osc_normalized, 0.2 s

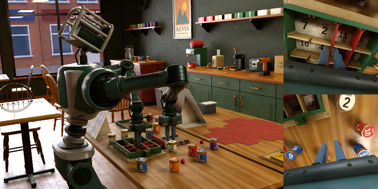R 395 -177 116, -1 1 -100, 100 2 -1, 22. L 308 28 45, -1 1 -100, 2 -100 -1, 16. Base. Camera -385 -1510 621, 42 89 -18, 90 -44 -4

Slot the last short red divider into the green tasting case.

[0.000, 0.000, 0.000, 0.000, 0.000, 0.000, 0.61, 0.052, 0.061, 0.154, 0.000, 0.002, -0.055, -0.01, 0.000, 0.000, 0.000]
